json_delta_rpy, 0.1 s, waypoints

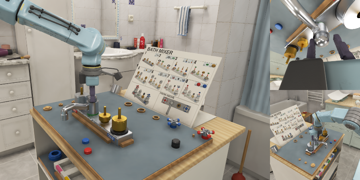R 557 85 915, 0 0 -100, 47 88 0, 45. Base. Camera 188 -541 1179, 64 70 -30, 75 -66 4

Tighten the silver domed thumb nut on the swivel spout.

{"arm": {"position": {"x": 1.2, "y": -2.1, "z": 0.1}, "rotation": {"roll": 0.0, "pitch": 0.0, "yaw": 3.6}}, "base": {"forward": 0.7, "left": 0.0, "turn_left": 0.0}}
